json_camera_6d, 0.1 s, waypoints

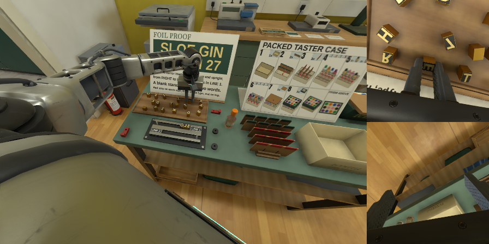R 418 155 129, 0 62 79, -85 -41 32, 110. L 32 -116 632, 0 62 79, -99 -9 7, 18. Base. Head 31 52. Camera 453, 0 -62 -79
{"right": {"position": [0.418, 0.155, 0.129], "rotation": [-0.522, 0.672, -0.525, -0.853, -0.411, 0.322], "gripper": 0.110}, "left": {"position": [0.032, -0.116, 0.632], "rotation": [-0.113, 0.783, -0.612, -0.994, -0.089, 0.070], "gripper": 0.018}, "base": [0.000, 0.000, 0.000], "head": [0.550, 0.907]}

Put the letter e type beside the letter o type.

{"right": {"position": [0.417, 0.154, 0.130], "rotation": [-0.522, 0.672, -0.525, -0.853, -0.411, 0.322], "gripper": 0.110}, "left": {"position": [0.032, -0.130, 0.615], "rotation": [-0.100, 0.786, -0.610, -0.995, -0.079, 0.061], "gripper": 0.015}, "base": [0.000, 0.000, 0.000], "head": [0.535, 0.905]}
